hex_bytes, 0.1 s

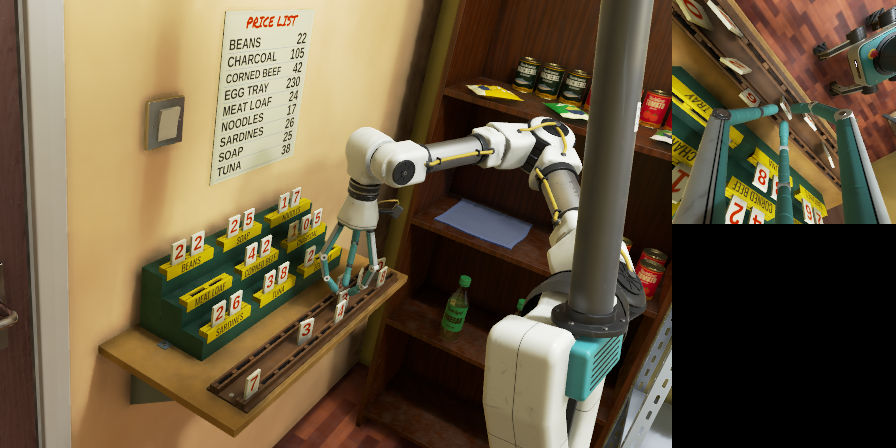R 128 646 1076, 0 100 -1, -18 -1 -98, 22, tips 0 -17 199, 16 9 199, -15 9 200. Base. Camera 711, 7 43 90, 99 -17 0

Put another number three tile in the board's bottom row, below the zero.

8007FE820800800800EBD8008268007E87F38008227EB800800800800
